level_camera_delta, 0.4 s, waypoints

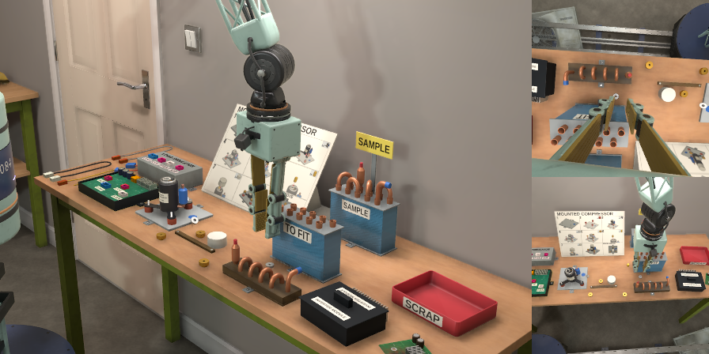R 0 654 1452, -2 100 1, -61 -2 80, 31. Base. Camera 1458, 0 35 94, 100 0 0

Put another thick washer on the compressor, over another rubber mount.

R507574490498501498500 B500500500
